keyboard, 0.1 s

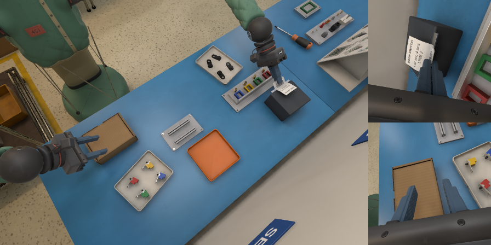R -255 655 173, 56 71 42, 60 0 -80, 44. L 398 704 460, 48 56 -68, -32 83 45, 0. Base. Camera 1692, 3 93 36, 100 -3 0

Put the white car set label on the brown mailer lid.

R> d1 L> r1 x1
